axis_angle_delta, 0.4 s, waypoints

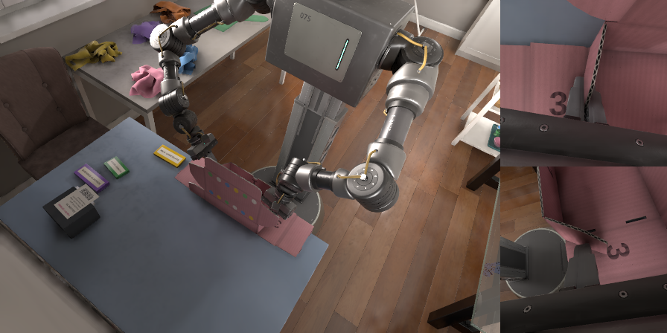R 397 -159 40, -2 71 -71, 100 3 0, 0. L 451 126 19, 42 -5 -91, -10 -99 0, 2. Base. Camera 961 304 1016, -53 -30 -79, -60 79 10

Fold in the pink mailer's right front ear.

right position: 1.6 4.2 0.0; rotation: -0.34 -0.29 -0.89 0.2; gripper: 0.0
left position: -0.1 0.0 -0.7; rotation: 0.66 0.65 -0.37 0.7; gripper: 0.1
base: 0.0 0.0 0.0
